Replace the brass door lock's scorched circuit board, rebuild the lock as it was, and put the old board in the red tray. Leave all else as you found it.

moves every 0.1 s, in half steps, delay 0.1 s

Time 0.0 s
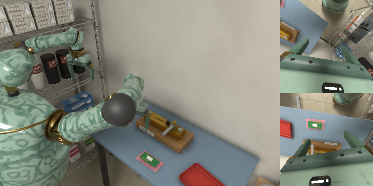C534 R493664430501600501407500536110e486588361 L424632483500600500407500536110e355596494

hold
R513506513509500495500
R533516533523498490500
R545518549531496488500
R550516555535494486500 L499498498
R551512559538494483500
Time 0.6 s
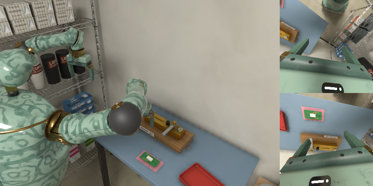C534 R502668439508597521406501534110e491597358 L424632483500600500407500536110e355596494

R550506562539492482500
R553498565543490480500
R554492567543486477500
R552484571546484475500
R549478573549482472500
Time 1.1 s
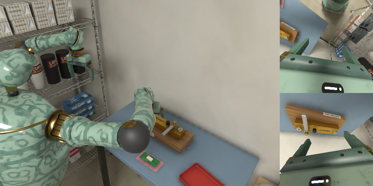C534 R516668455520582554404506526110e496608355 L424632483500600500407500536110e354596494

R545470574548476468500
R536462573550472464500
R523458573549468459500
R508454569550464456500
R487454565547458453500
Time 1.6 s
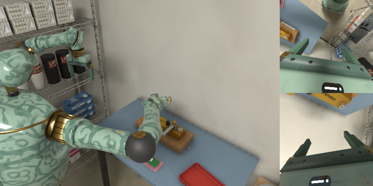C534 R525659476521542588405530508110e501621357 L424632483500600500407500536110e354596494

R466456561545452450500
R443462557542446447500
R419470550540442447500
R398482541535436447500
R379496530530432447500
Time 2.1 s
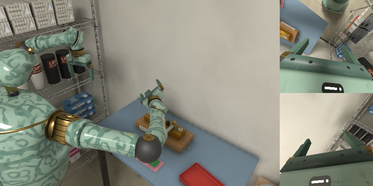C534 R507649492476500597437576484110e507635369 L424632484500600500407500536110e354596494

R369512517522428447500
R367524504515424448500
R372534495507424447500
R381540486501426446500
R397544481494430446500
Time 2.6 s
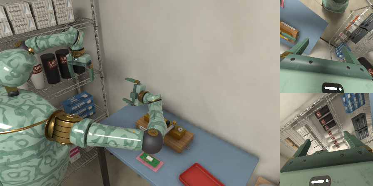C534 R472656494421517559500596472110e510645389 L424632484500600500407500536110e355596494

R416546476490434445500
R433544476486440443500e494480588
R449540479484448439500e490468586
R463532485484456439500e487460581 L499500498
R475524491486464440500
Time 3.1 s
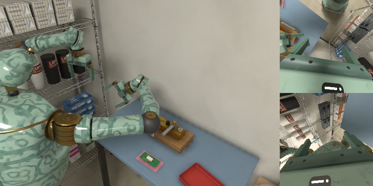C534 R455668489425566510562574476110e508640413 L424632483500600500407500536110e355596494

R484514499491470439500
R486506505494474439500
R487500510498480441500
R488494517503484442500
R484486522508486445500
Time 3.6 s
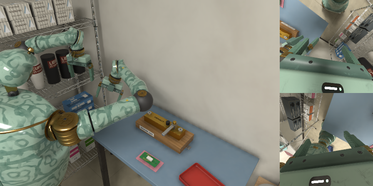C534 R451670490467594494594532490110e502628428 L424632484500600499407500536110e355596494

R478478527512488447500
R482480522512492460500
hold
R500498500
hold
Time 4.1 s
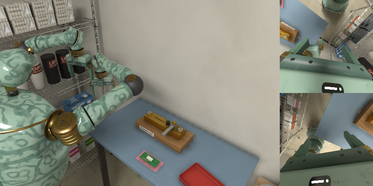C534 R447666495501600500600499498110e492616439 L424632484500600499407500536110e355596494

hold
B501497498
B502489492
B504478483
B507467475
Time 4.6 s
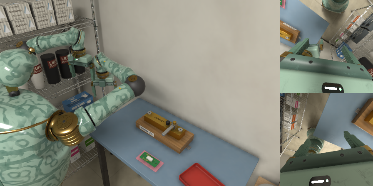C534 R452666493500600500600500497110e495616437 L428632482500600499407501537110e357596493

B508457468
B509450463
B510445459
B511441456
B511440455
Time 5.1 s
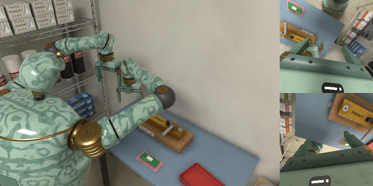C534 R491666475500600500599500483110e523616416 L466632468500600499413500550110e394596489

B510441455
B509444458
B509449462
B508456467
B507465474
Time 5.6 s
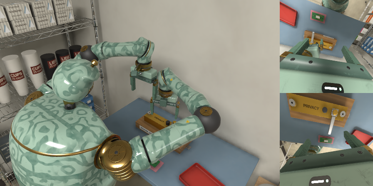C534 R535666445500600500594500466110e560616378 L510632442499600500423500564110e446596474

B505476482
B503487490
hold
hold
hold
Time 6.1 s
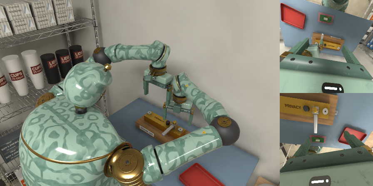C534 R543666438500600500593500463110e566616370 L517632436500600500425500567110e456596470

hold
hold
R501508514500506500481
R503518533500514500460
R505528549500522500460
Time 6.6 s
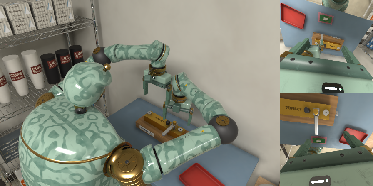C534 R544668442500600500591500458077e565617373 L517632436500600500425500567110e456596470

R506534561502528499460
R509540564502530499468
R508540562502528499500
R507534548502524499500
R503528530500518500500
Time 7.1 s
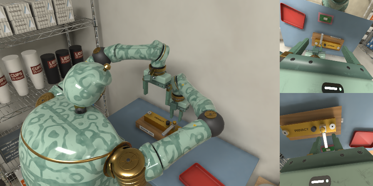C534 R546678458500600500577500437036e560624387 L517632436500600500425500567110e456596470

R501516514
R500504503502502499500
hold
hold
hold
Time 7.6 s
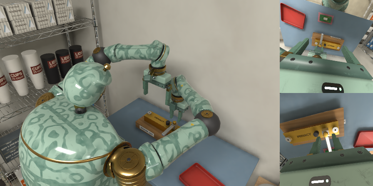C534 R547681460500600500575500434036e559625389 L517632436500600500425500567110e456596470

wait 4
R497498502500502500500
R495500504
R497508502
R500520500
R499524498
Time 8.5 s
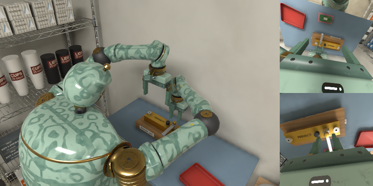C534 R546682460500600500574500433036e559626389 L517632436500600500425500567110e456596470

R499524498
R499518498
R499512498
hold
hold
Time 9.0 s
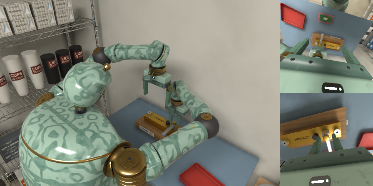C534 R546687460500600500574500433036e559629389 L517632436500600500425500567110e456596470

hold
R498498501500500500464
hold
hold
hold
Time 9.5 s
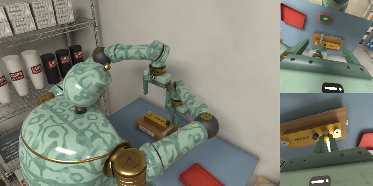C534 R546687460500600500574500433019e559629389 L518632436500600500425500567110e456596470

R499496498 L492504509500508500500
R499490498 L481512527500524500500
R497484500 L467520548500542500500
R497480500 L453528564500558500500
R499484498 L446532574500566500500
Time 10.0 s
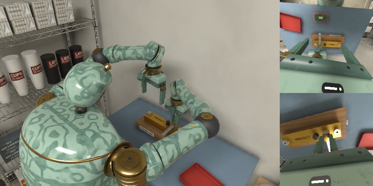C534 R546685460500600500574500433019e559628389 L511637446500600499449500586110e450603481

R500496500 L446536580501568502500
R500496500 L447536579501570502500e440540559
R499492498 L447536579501570502500e431524551
R491488495 L444534578501570502500e430520544
R477488490 L446534577501570502500e429526539
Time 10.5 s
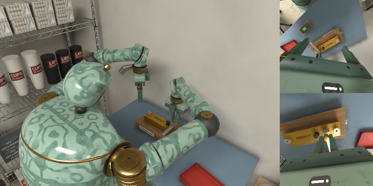C534 R545683460500600500574500433019e559627389 L496647468500600500513500599110e433614497

R457494483 L447534579501570502500e430538537
R434502473 L446534577501570502500e432534530
R418510465 L446534577501570502500e430528524
R411514463 L446534577501570502500e432534520
R408520462 L451532571500564500500e443532514
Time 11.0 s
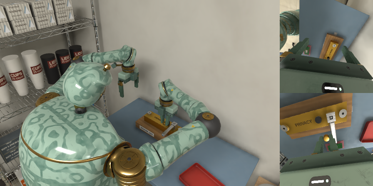C534 R527684453500600500574500433019e560628388 L482656490500600500571500570110e414623505

R409524464 L460526559500554500500e449528509
R412530464 L472516539501536502500e471522505
R413536463 L488506517503516500500
R416542464
R419550467
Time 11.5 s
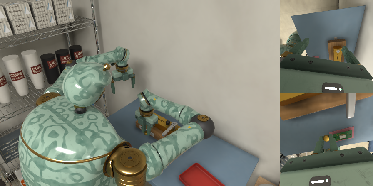C534 R505693444500600500574500433019e557634393 L476661499500600500588500547110e407628506

R428560472
R440570475
R458568482
R479556489
R492542496
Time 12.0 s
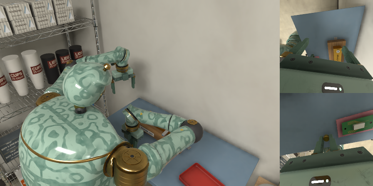C534 R490710438500600499574500433019e551647400 L476661499500600500588500547110e407628506

R497530500
R500518500
R499508498
hold
hold
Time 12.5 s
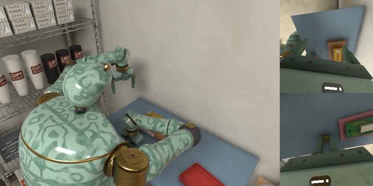C534 R489716437500600500574500433019e550651400 L476660499500600500588500547110e407628506

R500500500502500499517
hold
hold
hold
R502484499
R502462499
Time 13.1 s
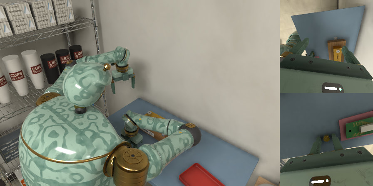C534 R489716438500600500574500433036e549651400 L476661499500600500588500547110e407628506

R508438501
R522420506
R541414514
R557422519
R574436524
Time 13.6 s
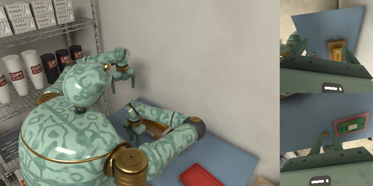C534 R496697440500600501574500433036e555637396 L476660499500600500588500547110e407628506

R584452526
R590464529
R594474531
R597484531
R597494531
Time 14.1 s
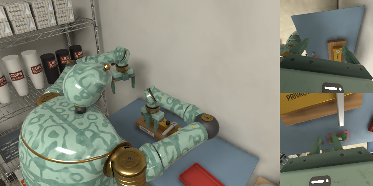C534 R520686448500600500574500433036e561629387 L476660499500600500588500547110e407628506

R590500529500500500500
R580506524
R555514518
R527524509
R508530504
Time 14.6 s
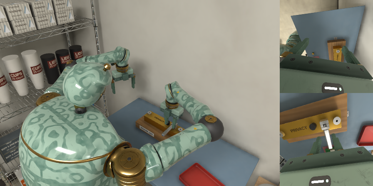C534 R541687454499600500574501433036e562630385 L476660499500600500588500547110e407628506

R500530500
R499522498
R499510498
hold
hold
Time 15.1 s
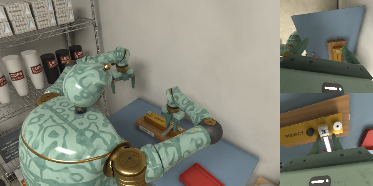C534 R541693454500600500574500433036e562632385 L476660499500600500588500547110e407628506

R497500500
R496502498
hold
hold
R500498500500502500464
hold
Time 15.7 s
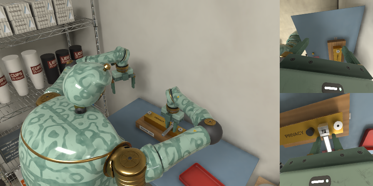C534 R541694454500600500574500433036e562633385 L476660499500600500588500547110e407628506

hold
hold
R499496498
R499478498
R499458498
R499448498
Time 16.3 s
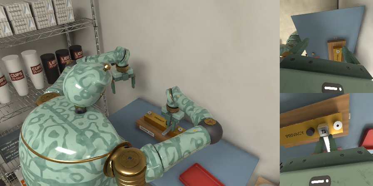C534 R541692454500600500574500432017e562632385 L476661499500600500588500547110e407628506

R500448497
R501466482
R501488462502500499500
R501508436504500495500
R501520416504500495500
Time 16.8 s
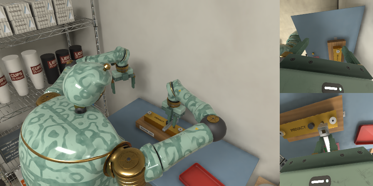C534 R541682450500600501574501432017e563626381 L476661499500600500588500547110e407628506

R502534410505500496500e529528420
R503544412505500496500
R502556418505500496500
R499564427504498495500
R499574443504498495500
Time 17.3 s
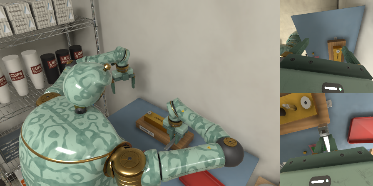C534 R542695425506600507574500433017e571635356 L476660499500600500588500547110e407628506

R500580457505500496500
R500570474505500496500
R500552490503500498500
R498536497
R499524498
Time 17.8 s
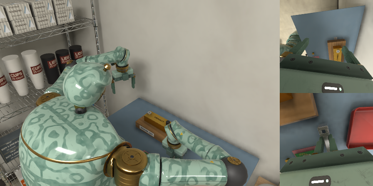C534 R542713418509599510574500433017e571644350 L476660499500600500588500547110e407628506

R500512500
hold
hold
hold
R499504498500500500519
hold
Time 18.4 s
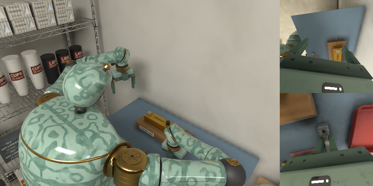C534 R542715418509599510574500433017e571645350 L476660499500600500588500547110e407628506

hold
R500498500
R500486500
R500464500
R499452506500504500500
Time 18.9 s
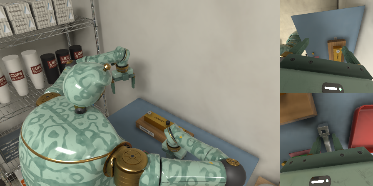C534 R542714418509599510574500433036e571643350 L476660499500600500588500547110e407628506

R499452516498512501500
R498452534497522502500
R497448558497534502500
R495444575495542504500
R492442582496546505500
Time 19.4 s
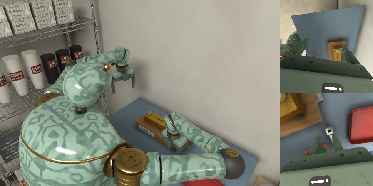C534 R542702425509599507562500421036e571639358 L476660499500600500588500547110e407628506

R492444587496548505500
R493450589499548506500
R494456593499546506500
R492462595499546506500
R493478589501542504500
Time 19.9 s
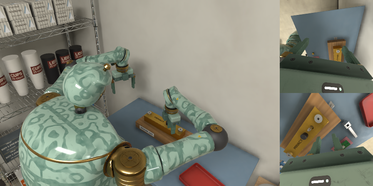C534 R540687450504600501521500402036e564634382 L476660499500600500588500547110e407628506

R495500575501536504500
R496522551501528502500
R500536526501520502500
R501542507501512502500
R501538502503506500500
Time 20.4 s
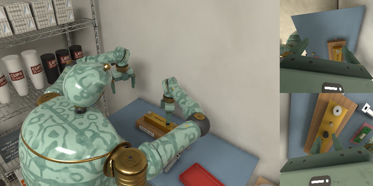C534 R538689467500600499490499401036e554636397 L476661499500600500588500547110e407628506

R500526500
R499510498
hold
hold
hold
